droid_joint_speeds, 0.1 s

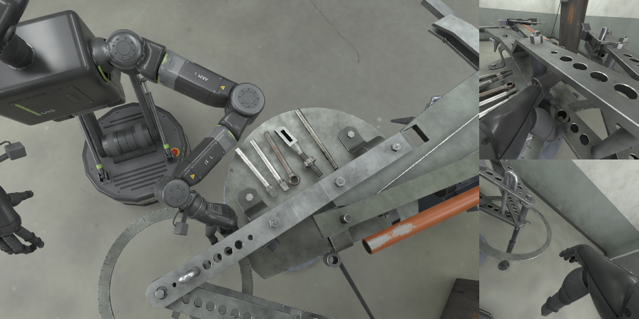R joints 133 33 -84 121 -90 95 -92, 411 -71 272, 0 0 -100, 100 0 0, 96, tips 15 -12 123, 21 106 124, 4 106 125, -13 107 122, -28 104 102. L joints 78 53 -68 114 27 -102 142, 588 317 101, 63 -9 -77, -15 -99 -1, 15, tips 15 -26 124, 15 -68 125, 7 -45 63, -10 -43 56, -22 -42 51. Torso joints 179. Camera 609 341 996, -25 9 -96, 31 95 1

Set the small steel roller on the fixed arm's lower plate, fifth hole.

[0.00, 0.00, 0.00, 0.00, 0.00, 0.00, 0.00, 0.00, 0.000, 0.000, 0.000, 0.000, 0.000, 0.000, 0.000, 0.000, 0.000, 0.000, 0.000, 0.000, 0.000, 0.000, 0.000, 0.01, -0.09, 0.01, -0.22, -0.03, 0.11, -0.09, 1.00, 0.000, 0.000, 0.000, 0.000, 0.000, 0.000, 0.000, 0.000, 0.000, 0.000, 0.000, 0.000, 0.000, 0.000, 0.000, 0.000]
